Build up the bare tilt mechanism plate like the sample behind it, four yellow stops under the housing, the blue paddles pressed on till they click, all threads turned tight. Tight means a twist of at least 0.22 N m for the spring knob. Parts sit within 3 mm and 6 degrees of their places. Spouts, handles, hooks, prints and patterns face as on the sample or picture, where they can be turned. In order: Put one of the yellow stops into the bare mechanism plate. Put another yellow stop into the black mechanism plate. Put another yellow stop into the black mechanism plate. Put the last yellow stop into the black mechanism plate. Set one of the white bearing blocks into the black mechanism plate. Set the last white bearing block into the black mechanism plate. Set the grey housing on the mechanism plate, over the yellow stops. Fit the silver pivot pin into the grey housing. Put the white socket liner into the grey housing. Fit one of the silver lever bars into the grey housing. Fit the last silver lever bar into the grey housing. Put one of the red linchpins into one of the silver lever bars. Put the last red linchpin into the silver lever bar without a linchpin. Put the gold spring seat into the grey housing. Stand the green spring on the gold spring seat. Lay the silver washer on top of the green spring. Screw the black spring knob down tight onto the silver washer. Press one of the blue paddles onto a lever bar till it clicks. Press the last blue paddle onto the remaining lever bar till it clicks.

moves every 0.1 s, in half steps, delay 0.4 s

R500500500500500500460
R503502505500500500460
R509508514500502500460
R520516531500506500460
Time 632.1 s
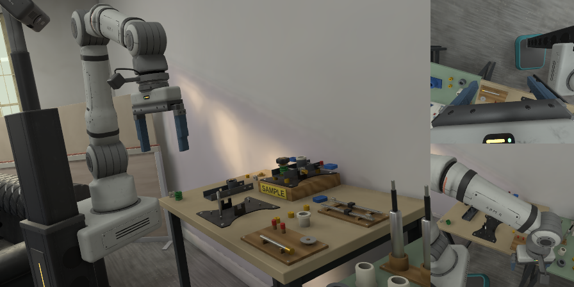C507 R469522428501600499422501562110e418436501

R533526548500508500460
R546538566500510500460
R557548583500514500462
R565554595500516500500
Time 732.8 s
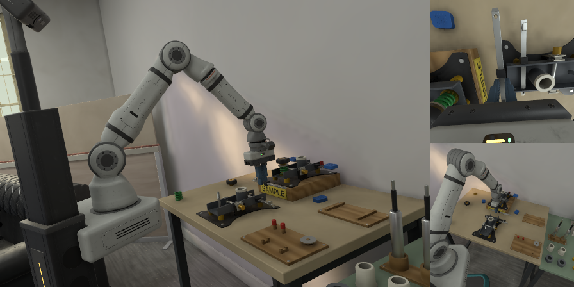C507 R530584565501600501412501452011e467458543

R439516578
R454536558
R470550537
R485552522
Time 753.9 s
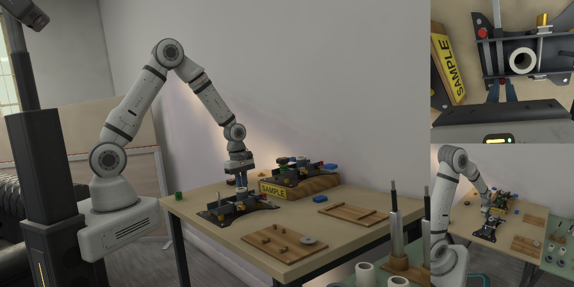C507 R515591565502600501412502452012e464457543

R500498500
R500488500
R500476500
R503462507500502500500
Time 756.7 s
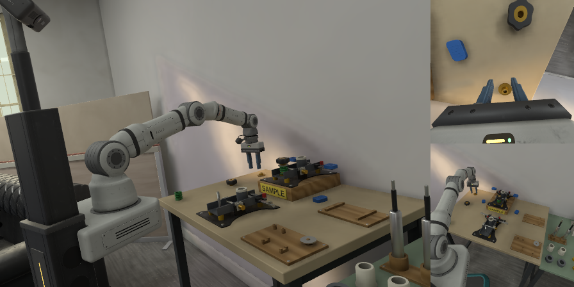C507 R536591655500600501427500569038e474512589

B506500500
B516500500
B525500500
B527500500
B523500500
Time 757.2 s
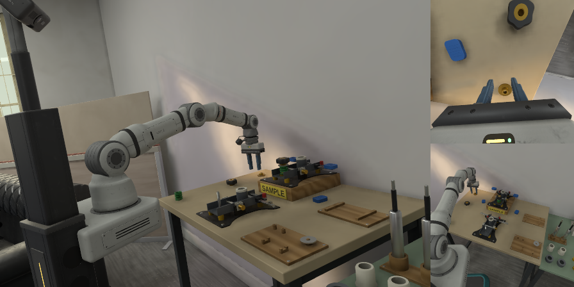C507 R536591655500600501427500569038e474512590

B514500500
hold
hold
hold
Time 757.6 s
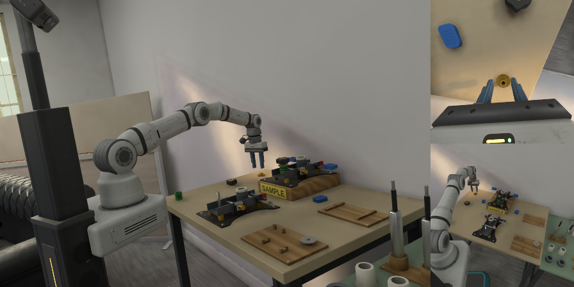C507 R543591663500600501427500569038e481512598

hold
hold
hold
R500504500
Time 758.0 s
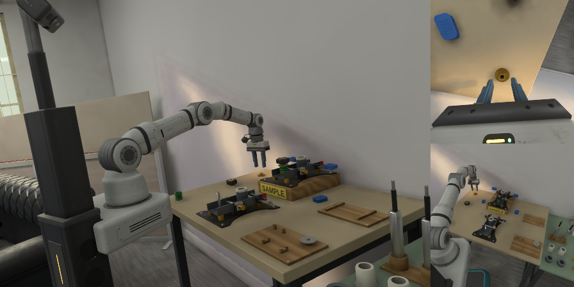C507 R544591665500600501427500569038e481512599

R500510500
R500514500
R498512500
R500508500
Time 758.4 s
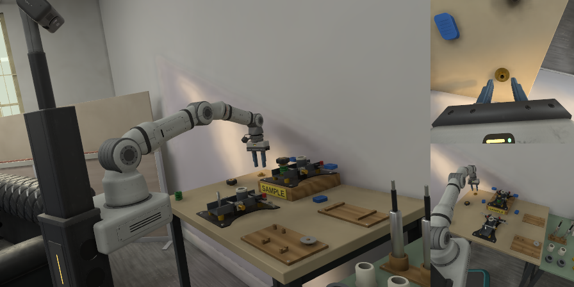C507 R544591665500600501427500569038e481512599

hold
R500500500
hold
hold
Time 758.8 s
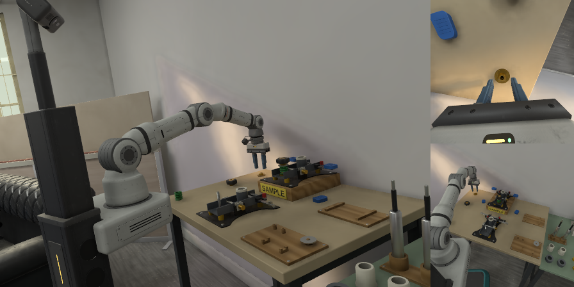C507 R544593665500600501427500569038e482513599

R500506500
R500514498
R500526498
R500532498
R500528500
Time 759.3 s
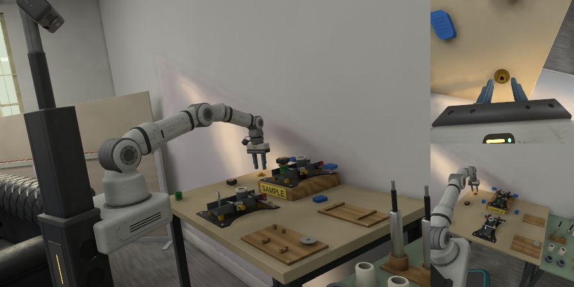C507 R544594665500600501427500569038e482514599

R500518500500500500462
R500508500
R500502500
hold
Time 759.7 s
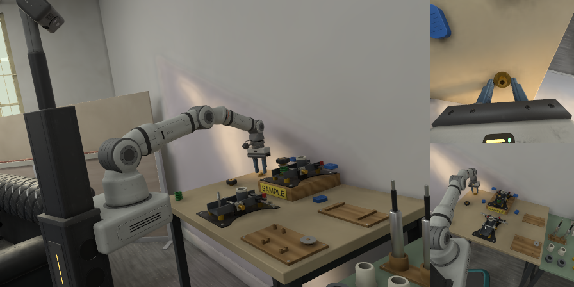C507 R544599665500600501427500569038e482516599

hold
hold
R500498500
R500490500
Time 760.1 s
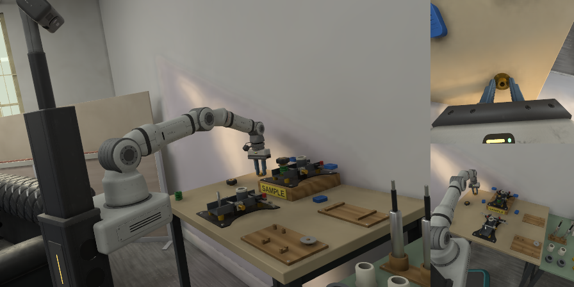C507 R544601665500600501427500569021e482518599

R498478498
R493470484
R486470469
R477474442
R467480420
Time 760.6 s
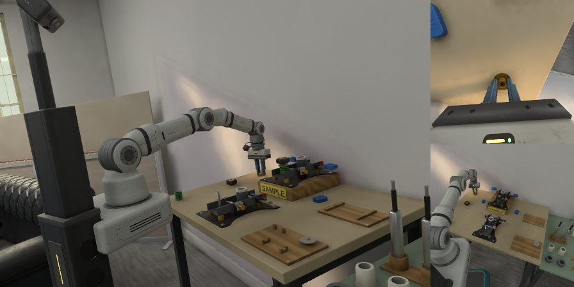C507 R544600665500600501427500569020e482518599

R457480400500502500500
R451478388
R448476381
R449478379
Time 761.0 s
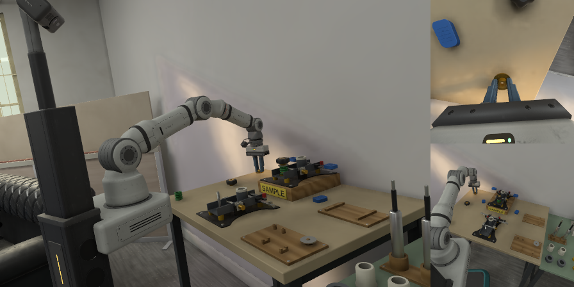C507 R542595659500600501427500569020e481503596

R448478381498502502500
R450478382
R450478382
R450480382
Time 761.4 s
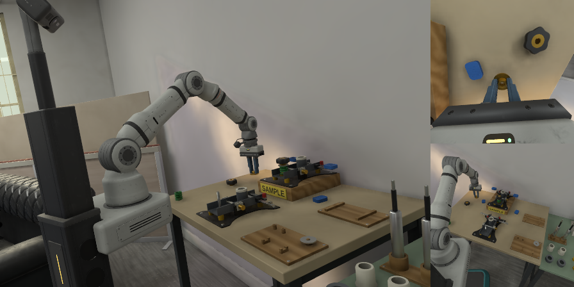C507 R531590633501600502428500570020e474474581

R448480381500502502500
R450478384
R450478384
R450478382498502500500
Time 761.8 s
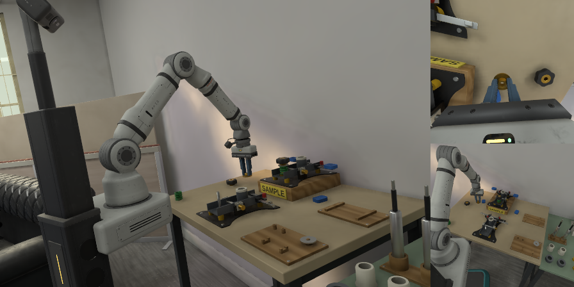C507 R522586612501600501429500570020e469462571

R450478382
R450478382
R452478384
R452478384
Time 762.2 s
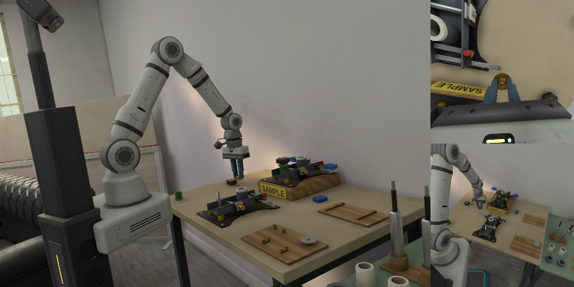C507 R510582584501600502430499571020e459448553

R455480391498502502500
R459482402
R469488422
R479496443
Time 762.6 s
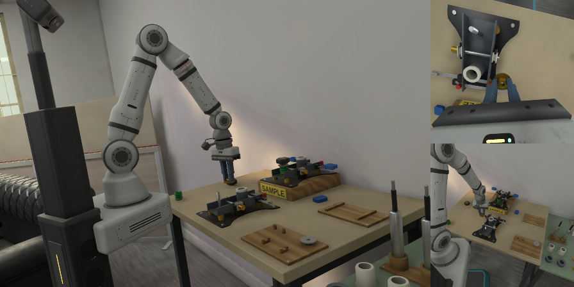C507 R500577559501600501430500572020e449441539

R488508467
R496514487
R501510496
hold
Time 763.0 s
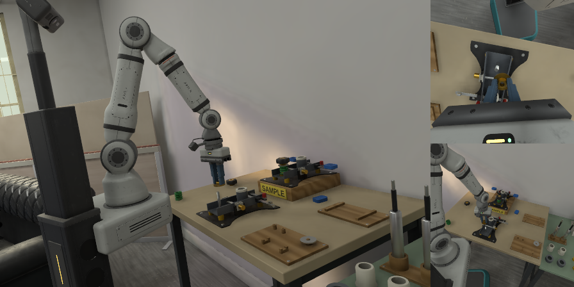C507 R492574540501600501431500572020e441438532

R500500500
hold
hold
hold
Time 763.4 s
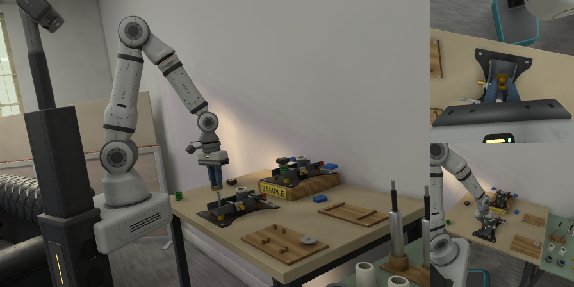C507 R491576537501600500431500572020e443438531

R500506500
R502512498502500502500
R502516498
R502514500
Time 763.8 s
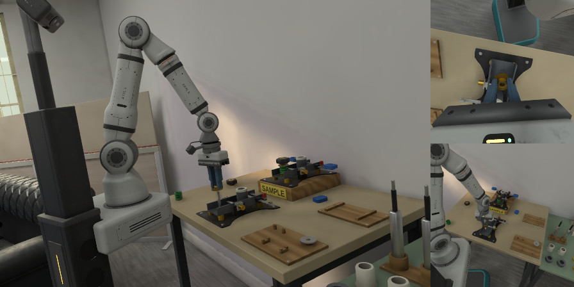C507 R491576537501600500431500572020e443438531

R498514502
R500514500
hold
R500502500
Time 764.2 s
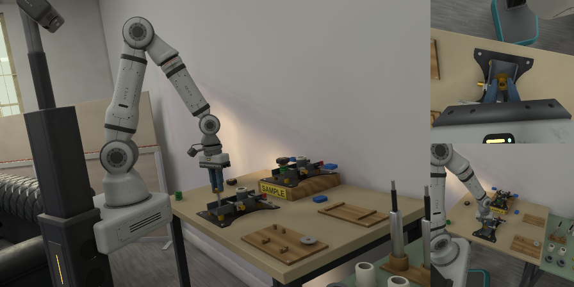C507 R492579537500600501431499572020e447439532

hold
hold
R500510500
R500522500
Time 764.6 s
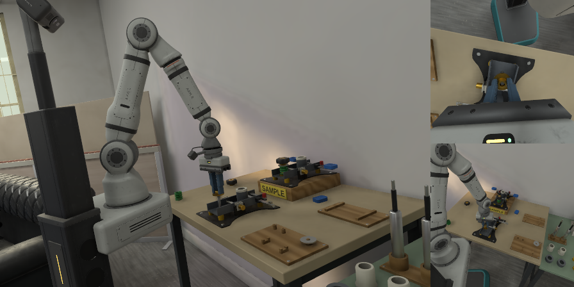C507 R492581537500600501431499572020e449440532

R500536500
R500546500
R500550500
R500546500
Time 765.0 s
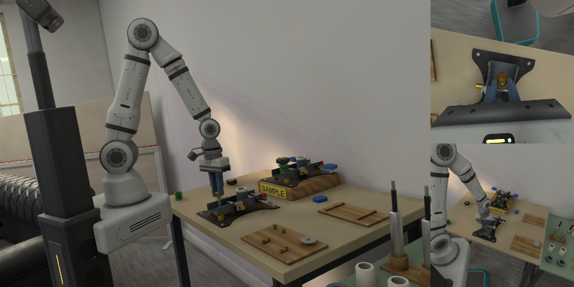C507 R491583537500600501431499572020e451441532

R500532500
R500520500
hold
hold
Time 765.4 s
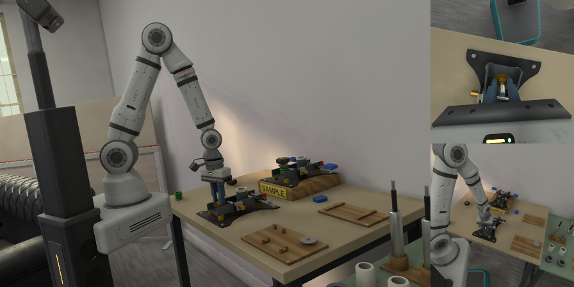C507 R492593537500600501431499572020e462447533

hold
R500500500
hold
R500500500500500500510
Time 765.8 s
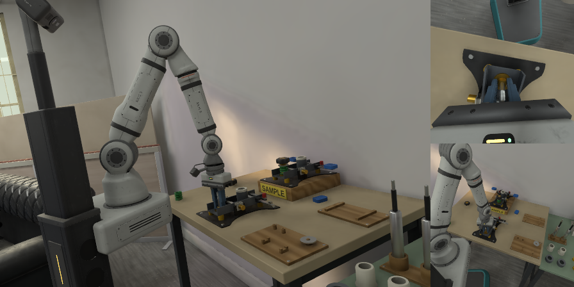C507 R492596537500600501431500572020e465448534

R500500500500500500509
hold
hold
hold
R500490500
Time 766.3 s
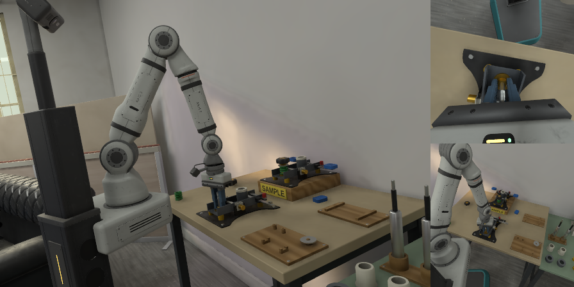C507 R492596537500600501431500572020e465448534

R500478500
R498462500
R498450500
R500442500
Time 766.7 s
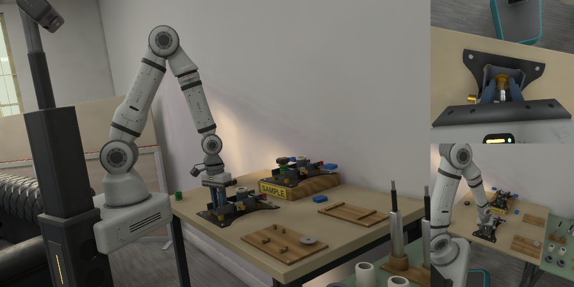C507 R492595537500600501431500572029e464448534

R499440504
R495442515
R488450530500500500521
R475470554
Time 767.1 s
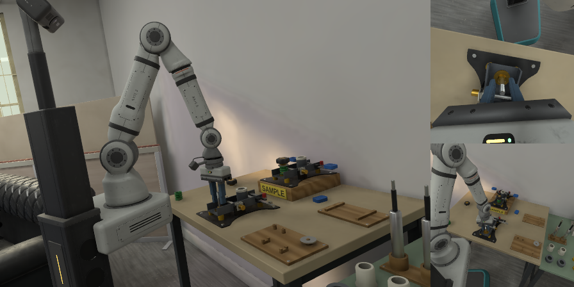C507 R491587537500600501431500572029e453442532

R465492574
R454508595
R446516605
R439518610
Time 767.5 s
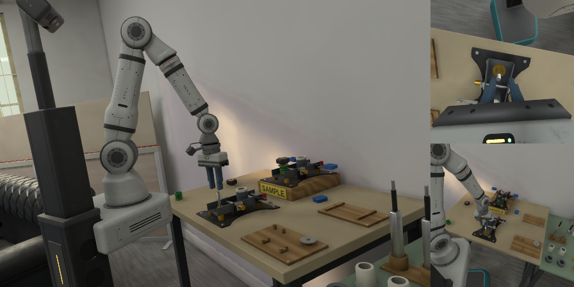C507 R490575542500600501431500572029e441438533

R435520609
R432520607
R428520604
R426520603
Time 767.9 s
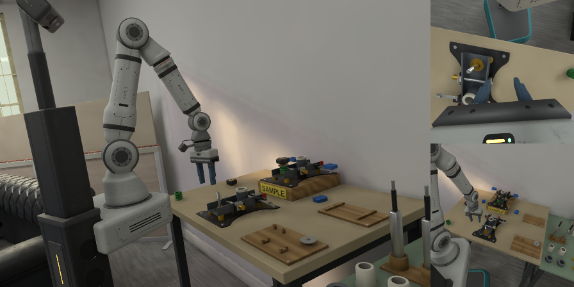C507 R479577562500600500431500572050e438438542

R424520601502500500500
R426518595
R428518585
R439518567502502500500
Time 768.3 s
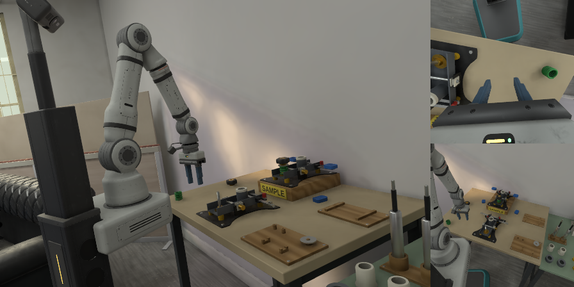C507 R465581584500600500431500572050e436440554

R455518550
R476520530
R489520514
hold
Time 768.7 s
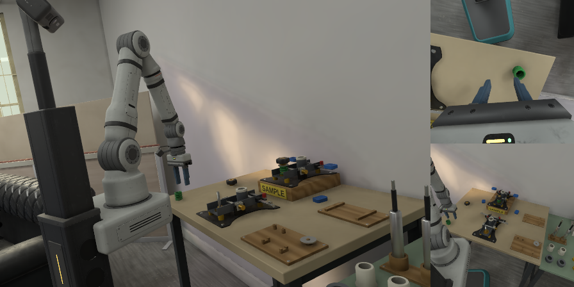C507 R451584601500600501431500572050e432442564

R500504500
R500500498500500500500
hold
hold
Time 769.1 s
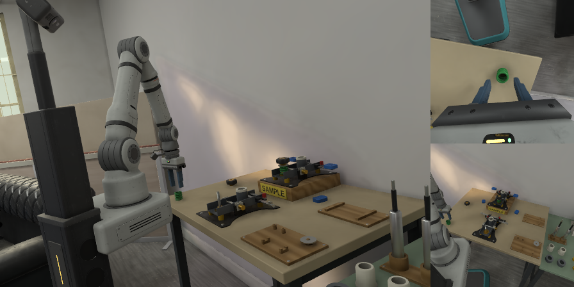C507 R445589608500600501431499573050e431445572

R500510500
R500520500
R502534500
R500540500
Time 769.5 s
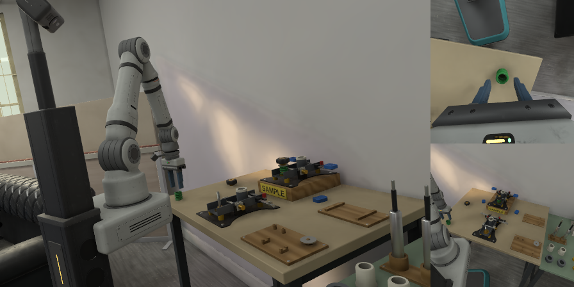C507 R445589608500600501431499573050e431446572

R500536500
R500524500500500500460
R500510500500500500460
R500502498500500500460
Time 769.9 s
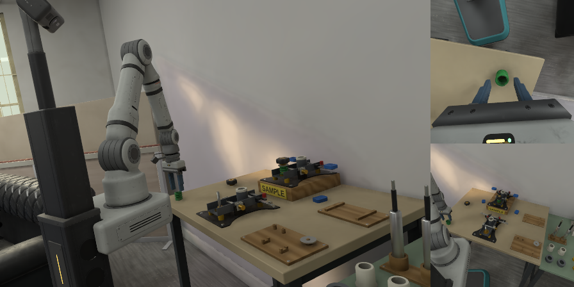C507 R445594608500600501431499573050e433449578

R500500500500500500460
R500500500500500500463
hold
R500498500
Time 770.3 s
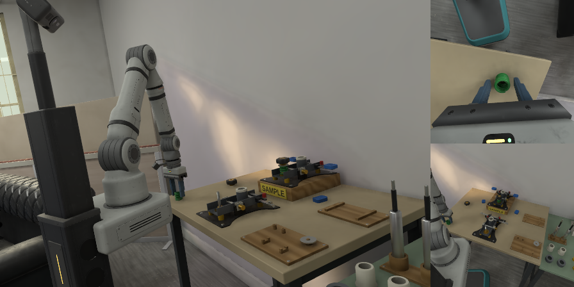C507 R445598608500600501431500573042e434451581

R500490500
R503478496
R511470486
R524468472500502500500
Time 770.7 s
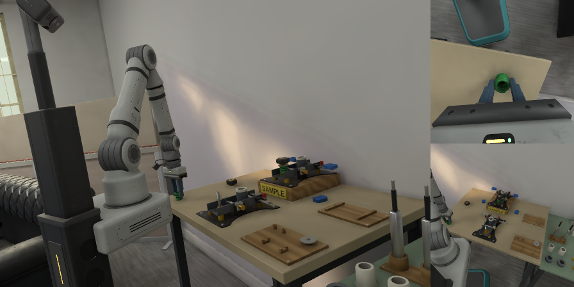C507 R445598608500600501431500573032e434451581

R544468452500506500500
R560468435500508500500
R572468417500510500500
R576466407498512498500
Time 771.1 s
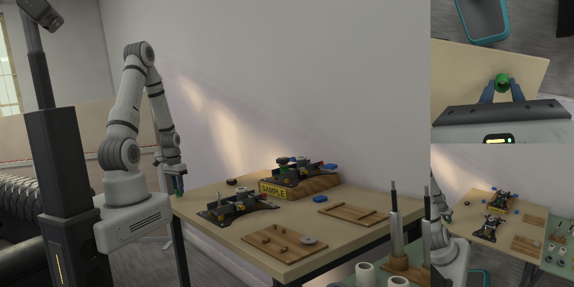C507 R447593606500600501432499573032e434448574

R575466401498512498500
R572466398498510500500
R570464396498510500500
R568464393498512500500
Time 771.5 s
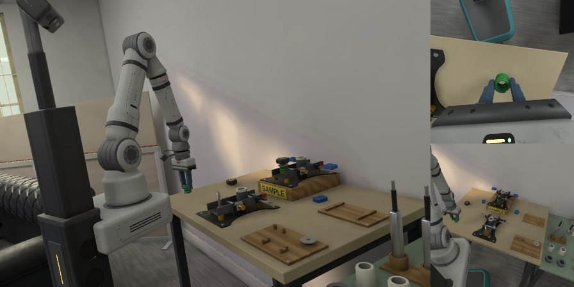C507 R462586589500600502437499578032e439442560

R563466390498512498500
R559466390498510498500
R554468395498510500500
R546470403498510500500
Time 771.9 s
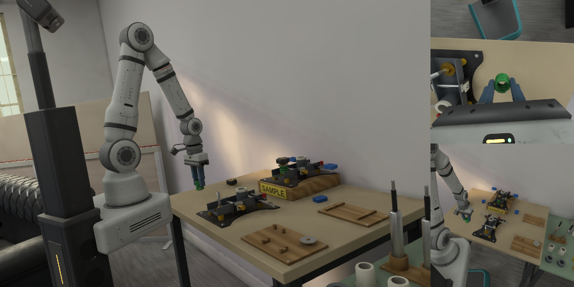C507 R476579568500600501443499582032e439438544

R536480422498508500500
R526490442
R515504466498502500500
R507512485
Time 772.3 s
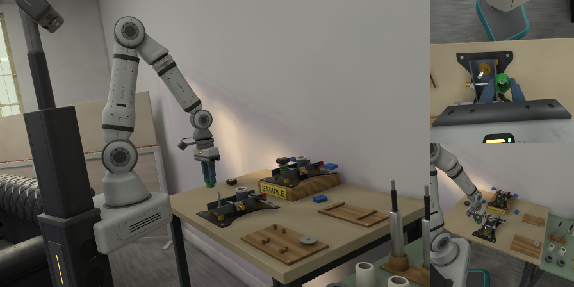C507 R488572546501600501450499587032e437437533

R503510496
hold
hold
hold
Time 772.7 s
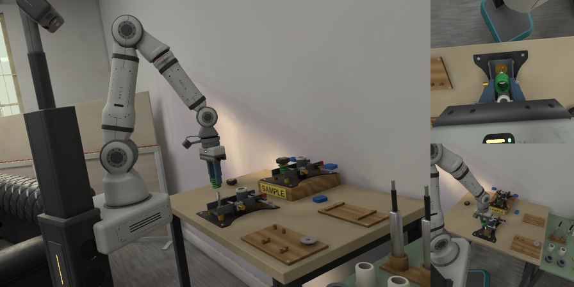C507 R491572537501600501452500588032e439437531

R500510500
R500524500
R500540500
R500550500
R500554500
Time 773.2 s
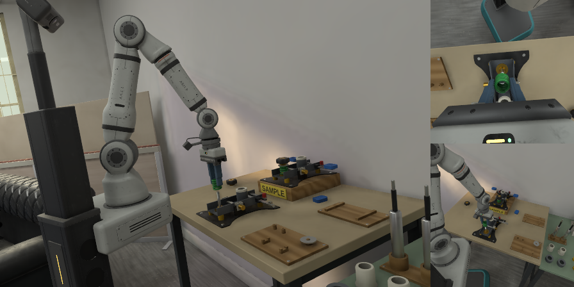C507 R492573537501600500452500588032e439437531

R500552500
R500540500
R500528500
R500520500
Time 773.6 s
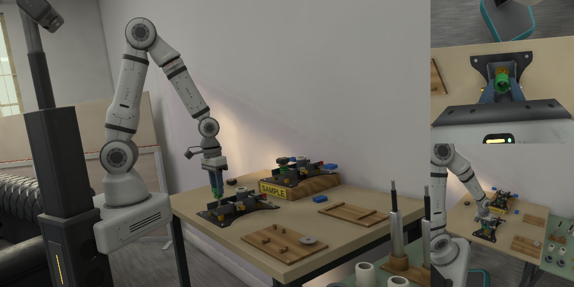C507 R492584537501600500452500588032e451441532

R500516500
hold
R498502500
hold
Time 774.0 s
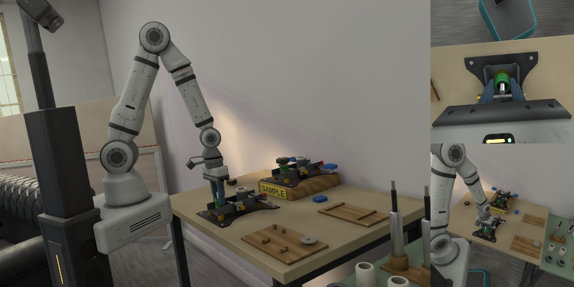C507 R492591537501600500452500588032e459445533

hold
R498504500500500500510
R498504500500500500508
R500502500
hold
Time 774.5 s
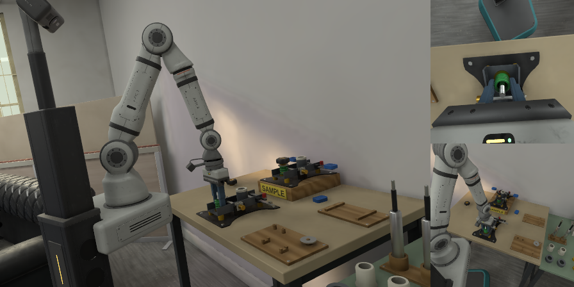C507 R492591537501600500452500588032e460445533

R500492500
R500482500
R500468500
R500454500
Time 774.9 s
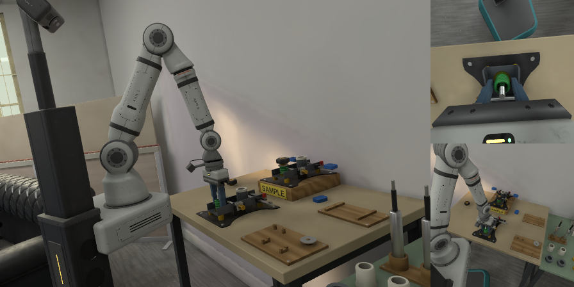C507 R492592537501600500452500588040e460446533

R500442498
R504434493
R514438480500500500515
R528448465
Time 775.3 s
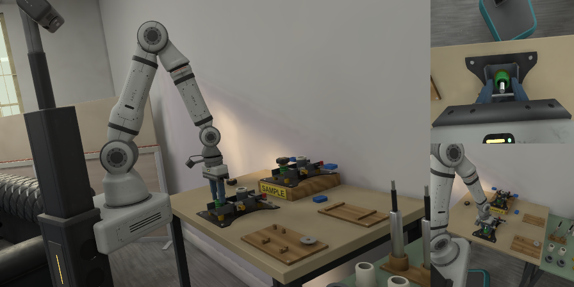C507 R492586537501600500452500588040e453442533

R542470443
R556496424
R565518409
R573528401
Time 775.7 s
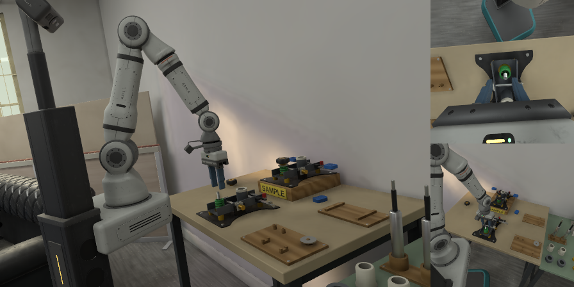C507 R494573534502600501452500588051e441438530

R574532397
R574532397
R574534397
R576534397
